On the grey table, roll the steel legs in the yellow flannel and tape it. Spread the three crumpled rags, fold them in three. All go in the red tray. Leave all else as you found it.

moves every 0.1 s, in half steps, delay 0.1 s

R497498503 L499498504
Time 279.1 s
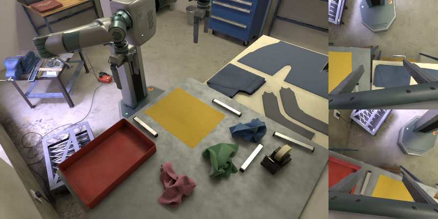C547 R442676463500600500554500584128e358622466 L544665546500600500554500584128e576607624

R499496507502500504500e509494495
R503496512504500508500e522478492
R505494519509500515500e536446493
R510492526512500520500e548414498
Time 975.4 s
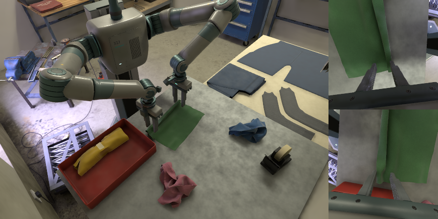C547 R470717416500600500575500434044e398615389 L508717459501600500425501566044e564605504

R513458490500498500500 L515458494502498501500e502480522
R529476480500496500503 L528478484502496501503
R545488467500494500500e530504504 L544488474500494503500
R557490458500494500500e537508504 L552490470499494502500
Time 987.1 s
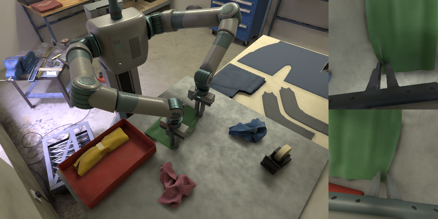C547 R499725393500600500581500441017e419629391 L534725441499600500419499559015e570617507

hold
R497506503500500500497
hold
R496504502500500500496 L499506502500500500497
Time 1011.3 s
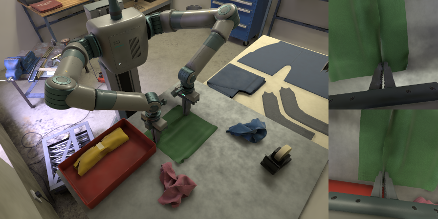C547 R476725403500600500573500431006e399623387 L517725445500600500428500569006e566615500

hold
L500506503
hold
hold
L500504503
hold
hold
L499506502
hold
hold
L500504503
hold
hold
L502506501500500500495
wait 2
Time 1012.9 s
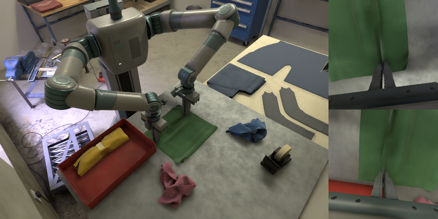C547 R476725403500600500573500431006e399623387 L517725445500600500428500569002e566615500

L499504502
R499506502
hold
hold
L502506501
hold
L502504501
hold
hold
L499506502
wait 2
L500504500
hold
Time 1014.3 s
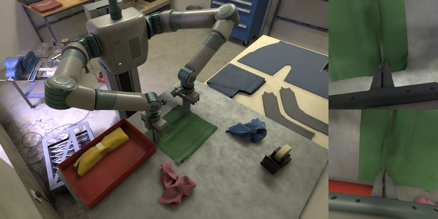C547 R476725403500600500573500431006e399623387 L517725445501600500428500569002e566615500

hold
R499504502
hold
R499506502500500500495
L500506503
hold
L500504503
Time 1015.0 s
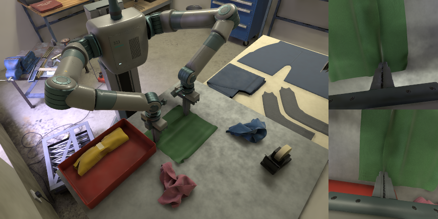C547 R476725403500600500573500431002e399623387 L517725445500600500428500569002e566615500

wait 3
L500506500
hold
hold
R499500502500500500504 L502500501499500502504
R499494502 L502494501
R500484500 L502484501
R500472500 L502472501
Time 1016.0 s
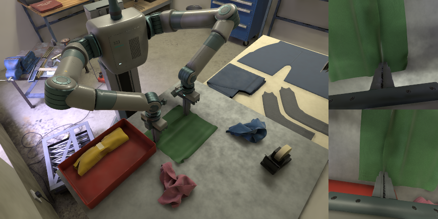C547 R476725403500600500573500431002e399623387 L517725445500600500428500569002e566616501

R501462498 L503462500500498500500
R501458498502500501500 L503458500
R504454495 L505456497
R506452492 L508452493
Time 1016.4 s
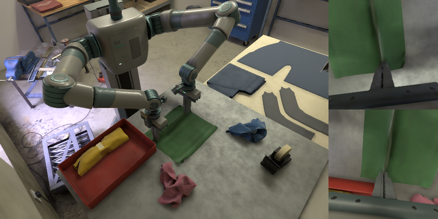C547 R476719402500600500573500431002e398620388 L517719445500600500427500569002e567613503

R509446489 L510446490
R510442488 L510442490
R510436488 L510436488e496468515
R512434489 L510432488
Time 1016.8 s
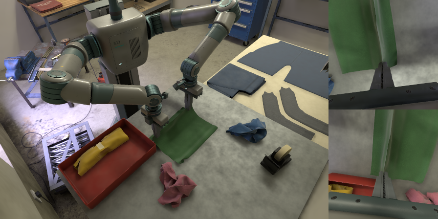C547 R478711400500600500573501431002e398617388 L519711443500600500427500569002e567609505

R513428487e504466511 L511428486
R511426486e503464512 L511426486
R511424486 L510426488
R509422489 L508424486
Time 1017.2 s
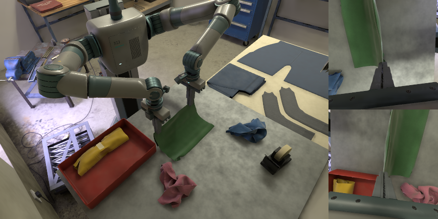C547 R480700398500600501573501431002e398611390 L521700441500600500427500569002e566603508

R506422489 L504422488
R503420490 L503420490
R499422489 L499420492e485466506
R496422489 L496422489e482466503
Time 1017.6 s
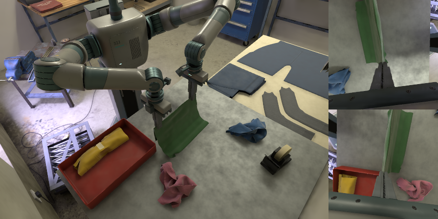C547 R481687396500600501573501431002e397606392 L522687439500600500427500569002e564598510

R492424488 L492424488e480468499
R487426487 L487426487e479472494
R483428486 L483428486e478472492
R478432485 L478432485
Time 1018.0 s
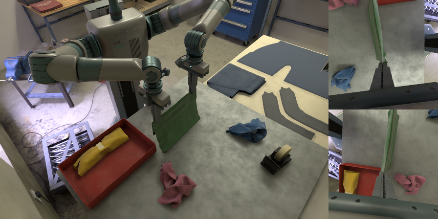C547 R480673393500600501573500431002e395599394 L521673436500600500427500569002e560591511

R473436483 L471436482
R465440480 L468442479
R460446476 L462446474
R454450474e465484505 L456450472
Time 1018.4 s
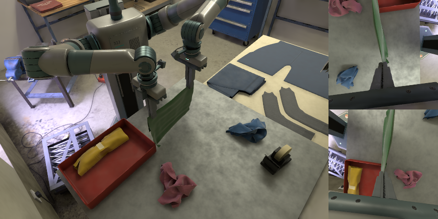C547 R476664390500600500573500431002e391596395 L517664433500600500427500569002e556587509

R451454471 L450456470
R445458469500502500500 L447460467
R442464466 L444464465497502500500
R439468464 L440468462e451484456
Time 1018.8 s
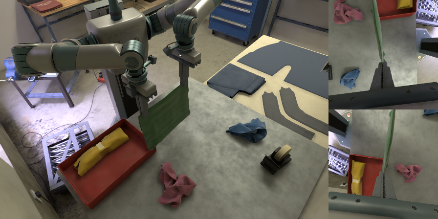C547 R467655385500600501572500431002e382594396 L509655428500600500427500569002e548583502

R436472461 L438472463e448486453
R433476462 L436474461e443488449
R432478461 L433478462500500500500e442496448
R432482461 L432482461e442498448
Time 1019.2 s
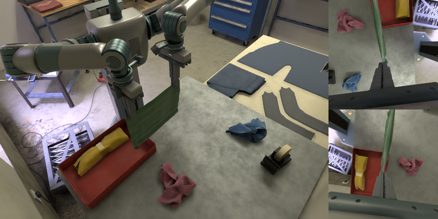C547 R458651379500600501572500431002e375594396 L499651422500600500428500569002e541581497

R432484461 L432486461e440502447
R432486461 L432488461e440504450
R430488462 L432490461e438506450
R430490462499500502500 L432492461
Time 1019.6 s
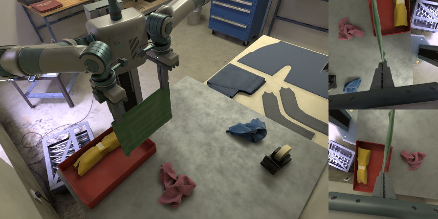C547 R446649372500600501572500431002e366595396 L488649415500600500428500569002e531580489

R432494463 L430494462
R432496463 L432496463
R435500463e459514503 L434500465
R434500465 L435502466
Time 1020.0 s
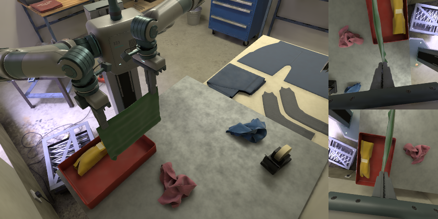C547 R435648365500600501572500431002e358598397 L476648408500600500428500569002e520581481

R435504466 L435504466
R437506467 L437506467
R440510470 L438510468
R443512469 L441512471
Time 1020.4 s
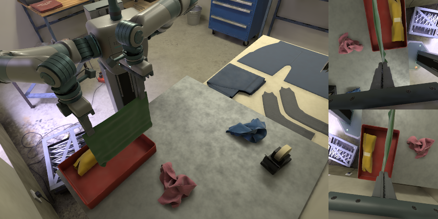C547 R424649359500600500572500431002e350601398 L465649402500600500428500569002e510583475

R444514471 L444514471
R446514472 L447516473
R449516477e472516503 L450518476
R453518478 L452520480
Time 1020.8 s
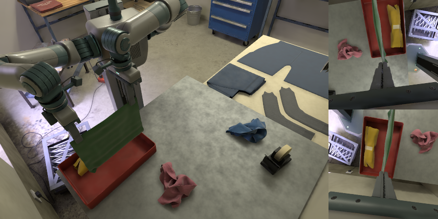C547 R414651354500600501572500431002e344604398 L456651396500600500428500569002e500587469

R460520483 L458522482
R463522486 L463524486
R470524489 L470524489
R473524492 L476524491
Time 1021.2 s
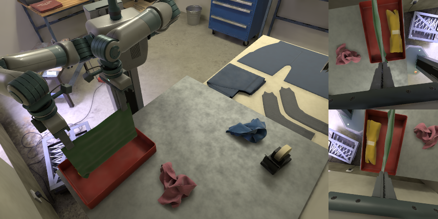C547 R407655350500600500572500431002e340607399 L448655393500600500428500569002e493591466

R483524496 L483526496
R487526500 L487526500
R495528503 L493528505
R498528506 L498528506e497512495
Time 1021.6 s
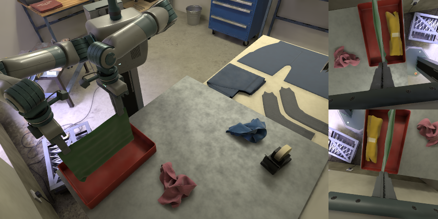C547 R403660348500600500572500431002e337610399 L444660391500600500428500569002e491594464

R501528508 L501528508
R502526510 L505526509
R504522508 L504522511
R504516508 L505518509
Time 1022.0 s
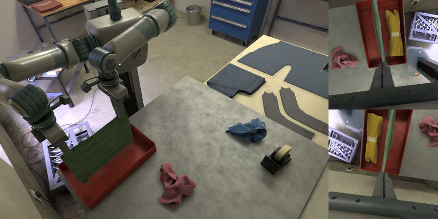C547 R403665349500600500572501431002e335613399 L444665391500600500428500569002e491594463

hold
R501504506 L502504504
hold
hold
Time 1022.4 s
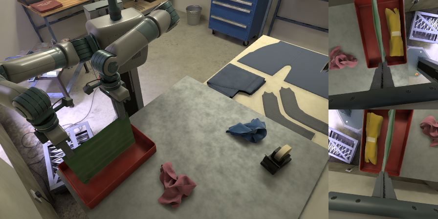C547 R403667350500600500572500431002e335614399 L445667392500600500428500569002e493595463

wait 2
R502496504
R503496505 L502498504
R505494507 L503498505
hold
L503496505
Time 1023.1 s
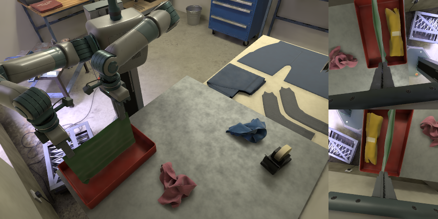C547 R403667350500600500572500431002e335614399 L445667392500600500428500569002e493595463

hold
hold
hold
R496500505 L498502506
R494504508e496500502 L495504509
